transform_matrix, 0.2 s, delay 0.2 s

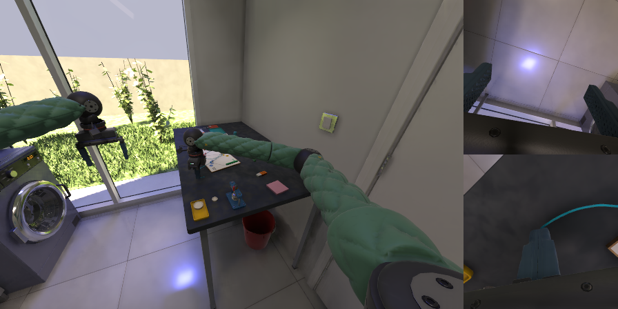R 793 -173 42, 0 0 -100, 86 -51 0, 0. L 839 161 200, 0 0 -100, 0 100 0, 110. Camera 147 -41 510, 79 -39 -48, -44 -90 0
right matrix: 0.510 0.860 -0.002 0.793 0.860 -0.510 0.001 -0.173 0.000 -0.002 -1.000 0.042; gripper: 0.000
left matrix: -1.000 -0.001 -0.002 0.839 -0.001 1.000 0.001 0.161 0.002 0.001 -1.000 0.200; gripper: 0.110

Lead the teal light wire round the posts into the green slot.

right matrix: 0.047 0.999 -0.003 0.811 0.999 -0.047 0.001 -0.243 0.001 -0.003 -1.000 0.036
left matrix: -1.000 -0.001 -0.001 0.839 -0.001 1.000 0.001 0.161 0.001 0.001 -1.000 0.200
